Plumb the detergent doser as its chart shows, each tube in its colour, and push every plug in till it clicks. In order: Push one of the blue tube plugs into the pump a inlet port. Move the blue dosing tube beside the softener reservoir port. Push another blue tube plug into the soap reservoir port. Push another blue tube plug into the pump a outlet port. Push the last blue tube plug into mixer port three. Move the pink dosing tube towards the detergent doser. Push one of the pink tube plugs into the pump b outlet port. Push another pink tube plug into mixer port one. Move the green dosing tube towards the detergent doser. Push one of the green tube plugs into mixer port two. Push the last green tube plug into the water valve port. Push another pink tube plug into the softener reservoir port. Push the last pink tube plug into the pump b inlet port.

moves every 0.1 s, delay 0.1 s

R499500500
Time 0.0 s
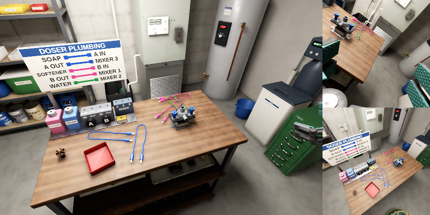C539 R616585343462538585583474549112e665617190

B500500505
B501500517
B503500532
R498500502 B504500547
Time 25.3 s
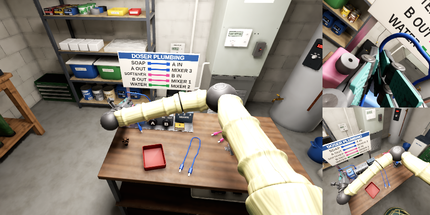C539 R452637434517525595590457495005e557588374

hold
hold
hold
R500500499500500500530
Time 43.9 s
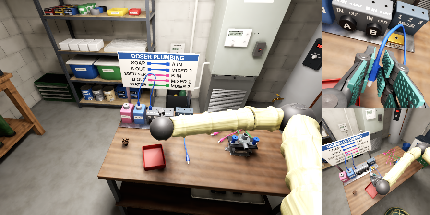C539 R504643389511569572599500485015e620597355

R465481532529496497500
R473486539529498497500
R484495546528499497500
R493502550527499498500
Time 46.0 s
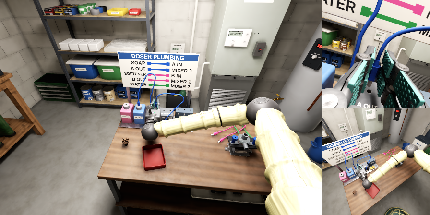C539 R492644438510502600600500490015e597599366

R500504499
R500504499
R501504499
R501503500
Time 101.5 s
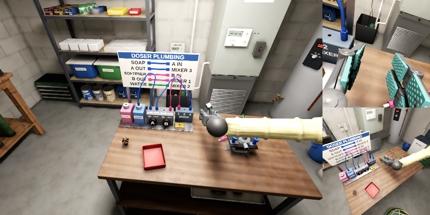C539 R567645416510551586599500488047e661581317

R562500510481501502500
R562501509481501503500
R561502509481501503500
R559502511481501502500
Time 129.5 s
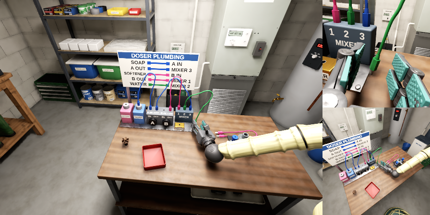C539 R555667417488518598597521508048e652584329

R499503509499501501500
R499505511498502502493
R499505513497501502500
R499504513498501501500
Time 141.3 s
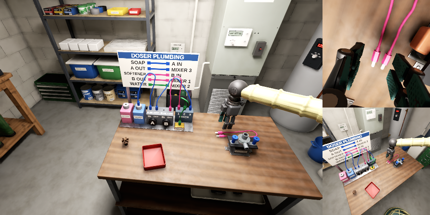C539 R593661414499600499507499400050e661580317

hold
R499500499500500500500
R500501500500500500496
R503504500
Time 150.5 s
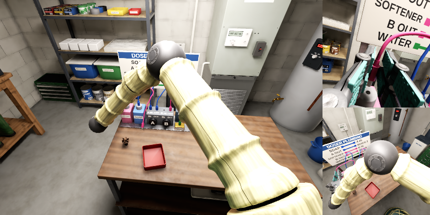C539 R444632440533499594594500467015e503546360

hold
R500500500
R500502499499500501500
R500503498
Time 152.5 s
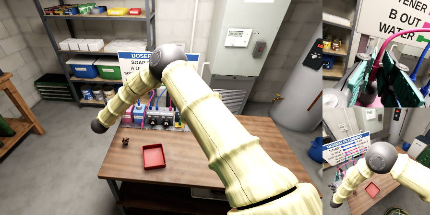C539 R445637440533503594594500467015e505548362

hold
hold
hold
R500503500
R500506500
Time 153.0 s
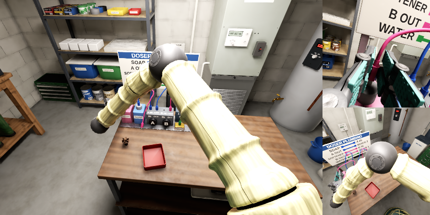C539 R445637441533503594594500467015e504548362

R500506500
hold
hold
R500506501
R500510501
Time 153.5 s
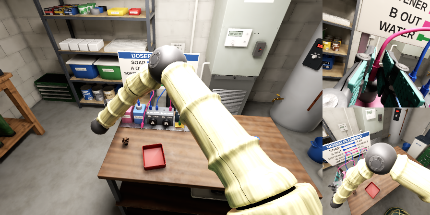C539 R445638440533502594594500467015e504549362

R501513501498500501500
R501513501
R500515501497499501500
R500519501496499500500
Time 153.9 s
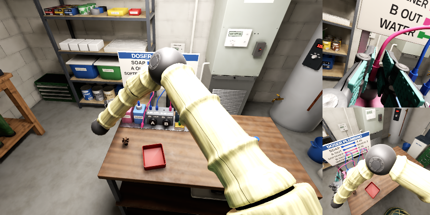C539 R445640441533502594594502467015e504552363

R500522501494500500500
R500522501494500501500
R500521501
R500520501
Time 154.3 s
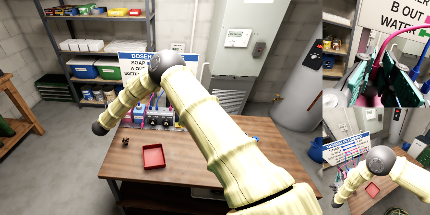C539 R445641442533503594594501467015e504553364

R500515501496500500500
R500511501497500500500
R500507501498500500500
R501504501499500500500
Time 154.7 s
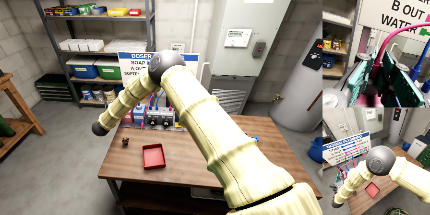C539 R445642441533503594594501467015e504553363

R501503501500500500500
hold
hold
R500500501
R500498501499500500510
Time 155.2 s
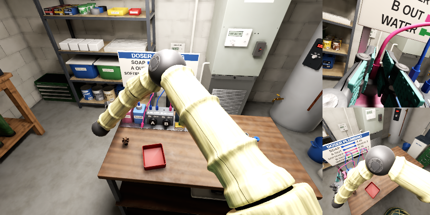C539 R445641440533502594594501467015e504552363

R500498501499500500509
hold
hold
R500499499
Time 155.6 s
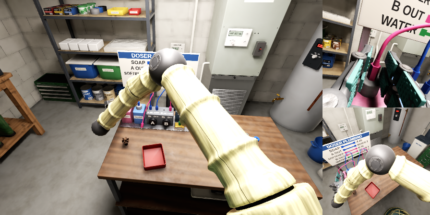C539 R445641441533503594594500467024e504552362

R499499497
R498499494
R496498487
R494497482499499501503
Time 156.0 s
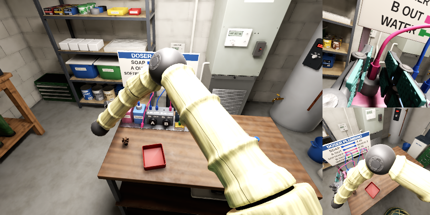C539 R444641439533503594594501467024e504551362

R494497476498496503500e501486497
R497498473496494504505
R504503472493492506500
R513508475491490508509
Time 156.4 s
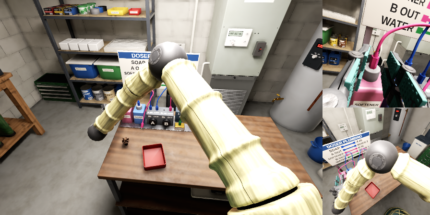C539 R442640429527508596596503472033e505546361

R524515478489488509500
R532519481488487509506
R537522482489489508500e550491509
R538523483491491506500
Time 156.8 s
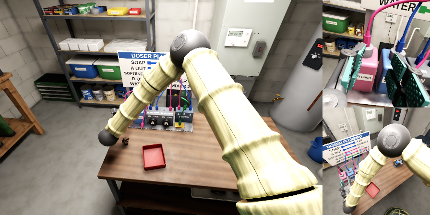C539 R451645419509525597599512488049e523539365

R535524485494494504500
R531525489496497502500e535517510
R524525494498499501500e531528511
R517524498e521527509
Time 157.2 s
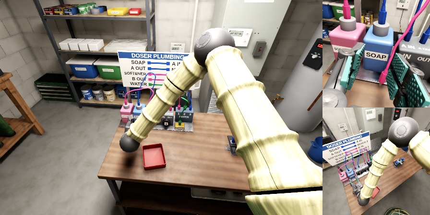C539 R466655413498534594598518496048e540541369

R508518501
R502511502
R500506501
hold
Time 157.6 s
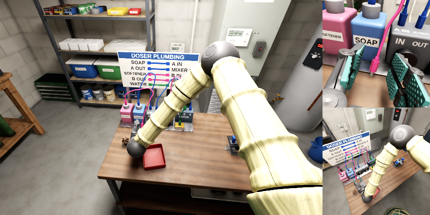C539 R471664413497534594598518496048e546549371

R500500500
hold
hold
hold
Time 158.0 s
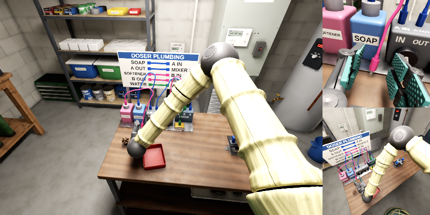C539 R471664413497535594598518496048e545550372

R499500500
hold
hold
hold
R500501502500500500497
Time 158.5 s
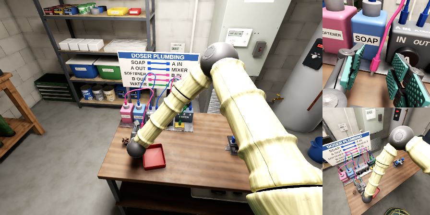C539 R471664413497535594598518496048e545550372

R500503504501499500486
R500506507501498501500e505509502
R500508509501498501494e509513503
R501508510502499501500e507513503
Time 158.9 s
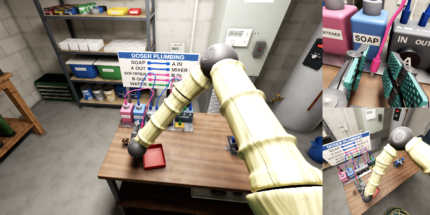C539 R471666415496534594598519498034e546552372

R500507511
R499505512501499500500
R499504512
R500504510
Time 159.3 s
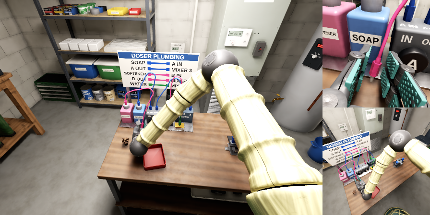C539 R471669420494532595598520499028e548556373

R500503507
hold
hold
R500499499500500500472
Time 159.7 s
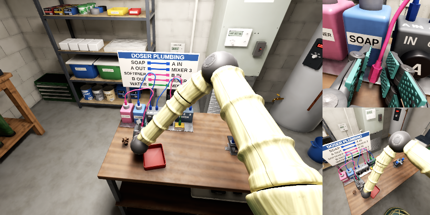C539 R471670423494532595598520500028e548557373

hold
R500500500
hold
R500499500
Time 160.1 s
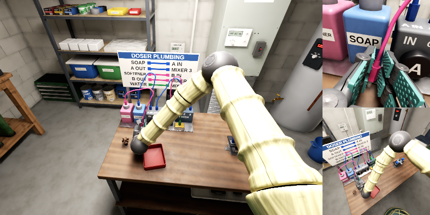C539 R471670423494532595598520499015e548557373

R501492498
R503484496
R504478494
R504476493e508479496
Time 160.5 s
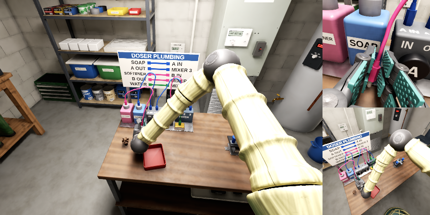C539 R472666422494532595598520499015e551553372

R504477494e505478495
R503481495e506483496
R502489497
hold
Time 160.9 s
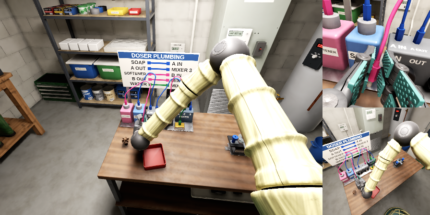C539 R473657419494532595598520500015e553546371

hold
hold
R505495499503500500500
R511489499506500500500
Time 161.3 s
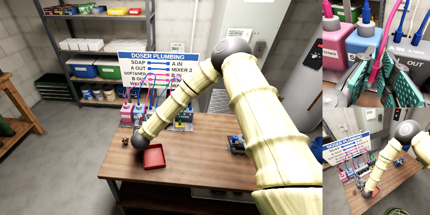C539 R473656419494532595598520499015e553546371

R520481499510500499500
R529476500514501498500e520497499
R537472504515503496500e531502499
R543474509514504494500e528496497
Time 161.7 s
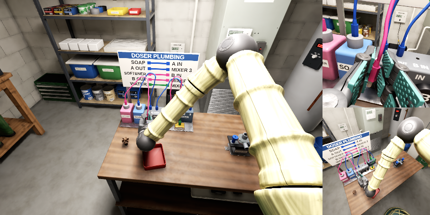C539 R482649419495518598598518502015e558544370

R542480519510505493500e518491496
R534488527505507492500e511489496
R523497531502507492500
R515503531500505493500
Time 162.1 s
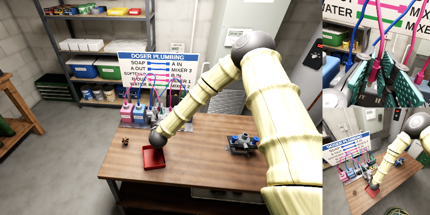C539 R500640428504504600600506495015e568541369

R508504526499503495500
R503504517500502498500
R500503507500501499500
hold
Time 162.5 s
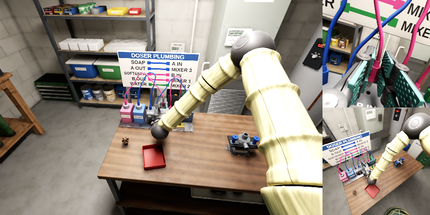C539 R503641437509504600600500491015e567542369

hold
hold
hold
R500502499
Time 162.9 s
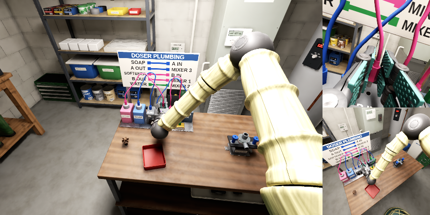C539 R503642438509504600600500491015e567542369

R501504498499501500500
R501505498
R501504498
R501504498499500501500
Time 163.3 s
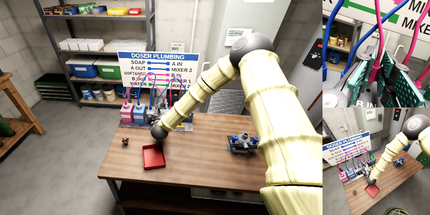C539 R504643437510505599600500490015e567543369

R500504499
R500503500
R500502501
R501502502
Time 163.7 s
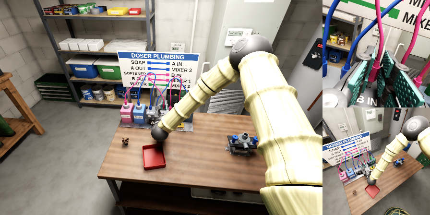C539 R504645437510506599600501490015e567544370

R501502503
R501502503
R500503502
R500503502
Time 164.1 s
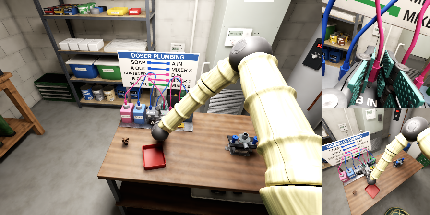C539 R504646438510506599600501490015e567545370

R500499500
R500499500
hold
hold
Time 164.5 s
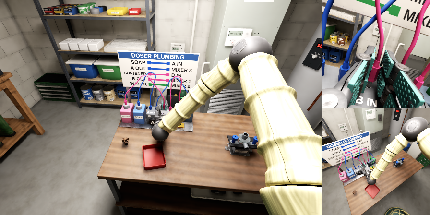C539 R504646438510506599600501490015e567545370

hold
hold
R500504499
R499506499
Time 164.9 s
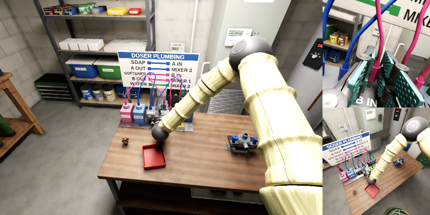C539 R504646438510506599600501490015e567545370

R499505500
R500503500
hold
hold
R500506500
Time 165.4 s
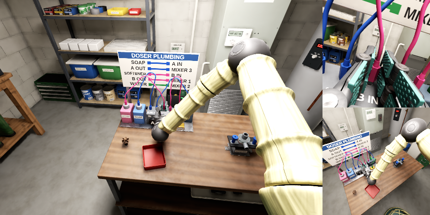C539 R504647438510505599600501490015e567547370

R500510500
R500512500498500500500
R500513501
R500515501496500500500
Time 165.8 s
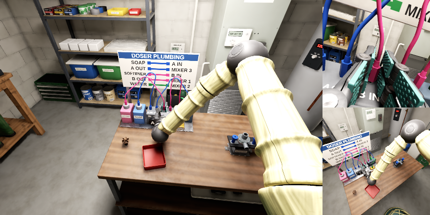C539 R504649439510504599599501490015e566549372

R500518501
R500519500495500500500
R500522501494499500500
R500522501
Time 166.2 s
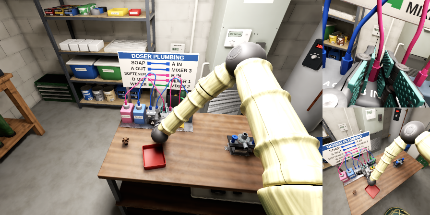C539 R504651439510505599600500490016e566550373

hold
R500515501496500501500
R500511501497500501500
R500507501498500501500
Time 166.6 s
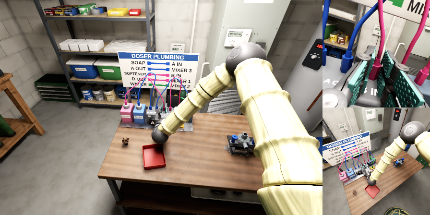C539 R504651439510505599600500490015e566550372

R500504501499500500500e498499500
Re497499500
R500503501
hold
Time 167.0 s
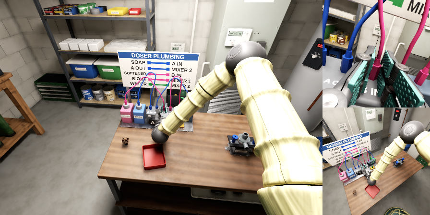C539 R504651438510505599600500490015e566549371

hold
R500501501
R500499501500500500510
R500499501500500500509
hold
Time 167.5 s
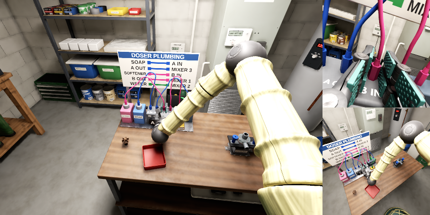C539 R504651438510505599600500490025e566549371

hold
R500499499
R500499497
R499499493
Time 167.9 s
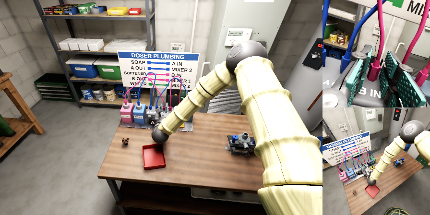C539 R504650438510505599600500490024e566549371

R498497485
R498494477
R498490468e501490498
R499486461498500501500e502486496
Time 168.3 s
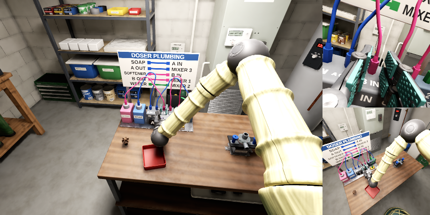C539 R504648428510506599600500490024e567546370

R501481454494500501500e511478493
R504477449489500501506e521471488
R509476448483500502500e534463483
R514476449477500502515e547458475
